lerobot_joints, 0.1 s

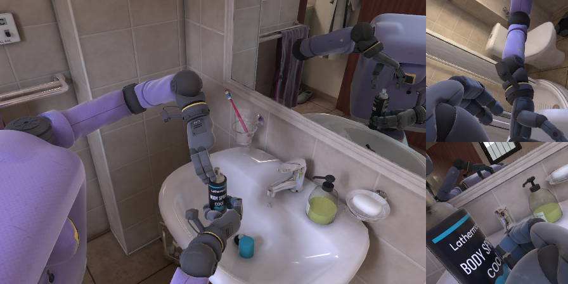R joints 71 9 -67 85 -123 27 -102, 562 167 935, -24 91 -33, 97 26 1, 39, tips 17 11 105, 26 66 107, 7 66 107. L joints 97 51 -59 106 104 -70 -38, 534 172 1051, 35 -11 -93, -2 99 -12, 56, tips 17 -5 106, 26 -77 107, 7 -77 107. Torso joints 229. Camera 524 -414 1531, 3 82 -57, 100 -3 1
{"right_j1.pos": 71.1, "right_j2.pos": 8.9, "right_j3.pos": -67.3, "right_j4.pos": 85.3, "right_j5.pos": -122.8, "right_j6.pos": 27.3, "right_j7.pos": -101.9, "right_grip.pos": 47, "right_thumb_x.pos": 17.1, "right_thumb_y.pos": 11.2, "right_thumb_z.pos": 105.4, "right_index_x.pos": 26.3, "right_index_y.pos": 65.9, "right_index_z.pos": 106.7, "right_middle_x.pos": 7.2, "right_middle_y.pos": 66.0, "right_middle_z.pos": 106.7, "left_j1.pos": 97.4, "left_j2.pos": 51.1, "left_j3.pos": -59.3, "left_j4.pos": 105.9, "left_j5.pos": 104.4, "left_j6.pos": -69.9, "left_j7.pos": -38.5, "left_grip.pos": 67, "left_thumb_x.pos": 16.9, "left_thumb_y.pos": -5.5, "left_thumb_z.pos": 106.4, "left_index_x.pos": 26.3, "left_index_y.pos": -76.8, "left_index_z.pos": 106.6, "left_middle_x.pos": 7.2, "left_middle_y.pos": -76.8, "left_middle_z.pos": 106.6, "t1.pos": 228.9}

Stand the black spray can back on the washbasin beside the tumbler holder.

{"right_j1.pos": 71.1, "right_j2.pos": 9.0, "right_j3.pos": -67.3, "right_j4.pos": 85.4, "right_j5.pos": -122.8, "right_j6.pos": 27.3, "right_j7.pos": -101.9, "right_grip.pos": 29, "right_thumb_x.pos": 18.3, "right_thumb_y.pos": 38.3, "right_thumb_z.pos": 99.3, "right_index_x.pos": 26.3, "right_index_y.pos": 47.2, "right_index_z.pos": 100.6, "right_middle_x.pos": 7.2, "right_middle_y.pos": 55.1, "right_middle_z.pos": 104.1, "left_j1.pos": 93.8, "left_j2.pos": 51.3, "left_j3.pos": -59.8, "left_j4.pos": 105.2, "left_j5.pos": 103.0, "left_j6.pos": -67.3, "left_j7.pos": -41.0, "left_grip.pos": 74, "left_thumb_x.pos": 16.9, "left_thumb_y.pos": -1.5, "left_thumb_z.pos": 105.4, "left_index_x.pos": 26.3, "left_index_y.pos": -78.8, "left_index_z.pos": 106.6, "left_middle_x.pos": 7.2, "left_middle_y.pos": -78.1, "left_middle_z.pos": 106.7, "t1.pos": 228.9}
